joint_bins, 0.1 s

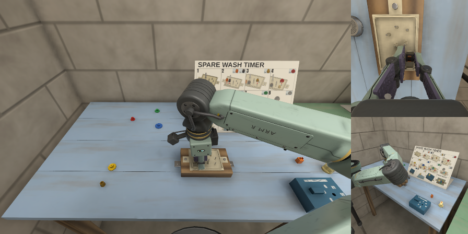R joints 60 106 -66 140 -67 99 -26, 512 44 61, 8 -13 -99, -94 -33 -3, 17. Torso joints 560. Base. Camera 235 29 478, 71 26 -65, 35 -94 0

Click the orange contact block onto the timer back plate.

129 129 131 126 131 130 127 37 128 128 128 128
